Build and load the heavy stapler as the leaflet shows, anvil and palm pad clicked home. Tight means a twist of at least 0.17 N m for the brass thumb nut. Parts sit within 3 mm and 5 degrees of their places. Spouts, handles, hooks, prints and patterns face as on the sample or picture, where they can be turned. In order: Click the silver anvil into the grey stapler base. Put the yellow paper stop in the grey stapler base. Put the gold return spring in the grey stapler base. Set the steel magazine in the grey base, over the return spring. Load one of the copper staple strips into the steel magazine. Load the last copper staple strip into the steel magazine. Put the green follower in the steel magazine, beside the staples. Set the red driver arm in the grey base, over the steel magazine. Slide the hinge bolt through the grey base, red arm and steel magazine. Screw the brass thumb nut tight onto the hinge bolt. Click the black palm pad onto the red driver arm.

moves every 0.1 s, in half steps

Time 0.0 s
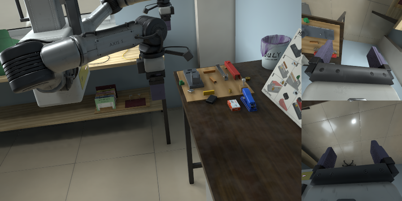C527 R494602461500600500506500400094e423558419 L508609666500600500494500600094e437575703

hold
B500501495
B500505483
B500510466
B500514451
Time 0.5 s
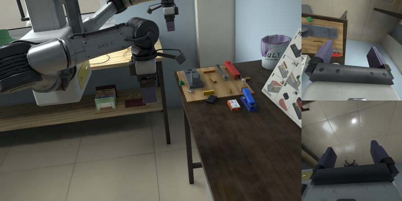C527 R486602456500600500499500400094e416558420 L515609660500600500501500600094e444575702

B499517440
B498518434
B498519433
B497518436
B496515444
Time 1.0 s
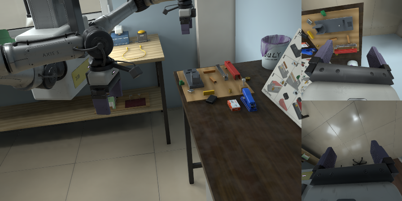C527 R457602447500600500475500403094e380558428 L535609637500600500525500597094e475575696

B496512455
B497508471
B499503487
hold
hold
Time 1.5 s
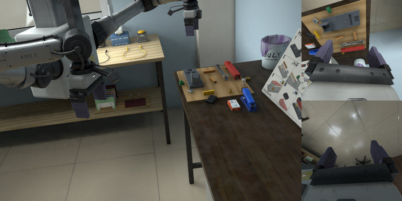C527 R447602445500600500468500405094e366558434 L539609629500600500532500595094e487575691

hold
hold
hold
hold
hold
hold
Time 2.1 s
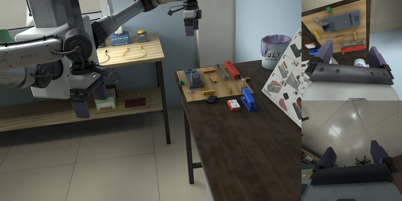C527 R447602445500600500468500405094e366558433 L539609629500600500532500595094e486575691

L497510486500506500460
L493522469500512500460
L488536447500518500460
L487546431500524500500
L484554421500528500500
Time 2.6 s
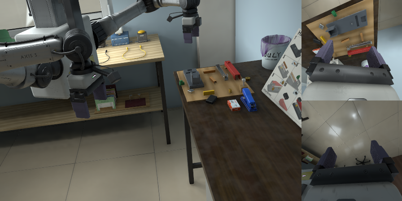C527 R447602445500600500468500405094e366558433 L536617619500600500544500590087e491576686

L483556417500528500460e535502454
L483558415498528500460e537502448
L483558415498530500463
L481558418500530500500
L481556418500530500500
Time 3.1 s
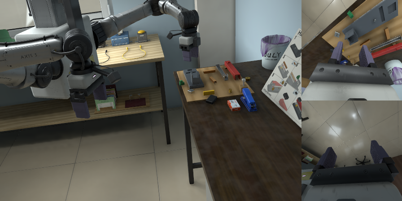C527 R447602445500600500468500405094e366558433 L532632596500600500567500574042e501579671

L484554421500528500500
L485550431498524500500e528514439
L489540453498516500500
L495530476500508500500
L499516492500504500500
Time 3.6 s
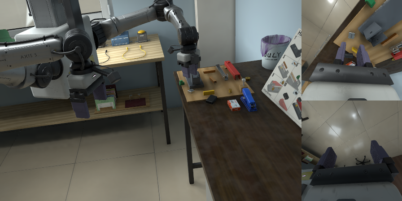C527 R447602445500600500468500405094e366558433 L528645580500600500580500560032e508583658

hold
L500500500
hold
hold
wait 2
L500516500
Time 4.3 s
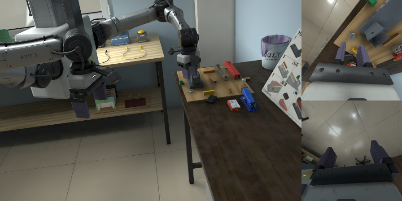C527 R447602445500600500468500405094e366558433 L528646580500600500580500559032e508583658

L500536500
L500550500500498500500
L500552500
L500550500
L500544500
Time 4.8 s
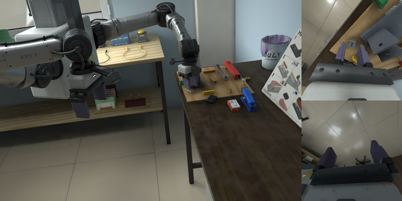C527 R447602445500600500468500405094e366558433 L528659580500600500580500560032e509590656

L500536500
L500526500500498500468e502504496
L500516500e502502496
hold
hold
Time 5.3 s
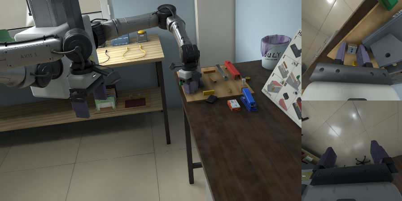C527 R447602445500600500468500405094e366557433 L528664580500600500579500561029e510592655

hold
hold
hold
hold
L500496500
L500482500
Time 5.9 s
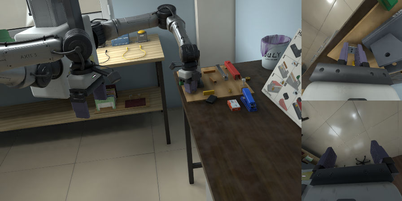C527 R447602445500600500468500405094e366557433 L528663580500600500579500561021e510592655

L500464500
L500440502
L501424508500498500500
L503428532500484500500e484462534
L507444562500470500500e474468557
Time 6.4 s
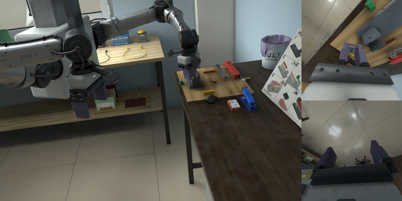C527 R447602445500600500468500405094e366558433 L529646585500600500574500567021e507585660

L507470586500458500500
L508492596500452500500
L509502600500450500500
L509502600500450500500
L509502600502450500500e450506574
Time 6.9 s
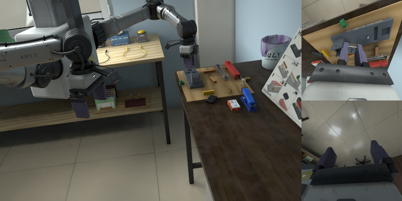C527 R447602445500600500468500405094e366558433 L531644611500600499537501593021e496585682

L509502602502450502500e451506564
L509502600500450502500e448514562
L508510596500452500500e450518556
L506532574502464500500
L505552546502478500500
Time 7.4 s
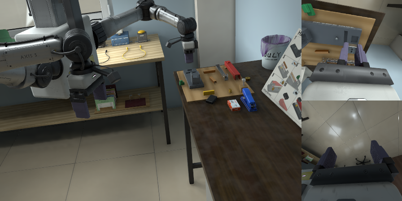C527 R447602446500600500468500405094e366558433 L533649635499600500497500600021e483589697

L502552520500488500500
L500538504
L500520500
hold
hold
hold
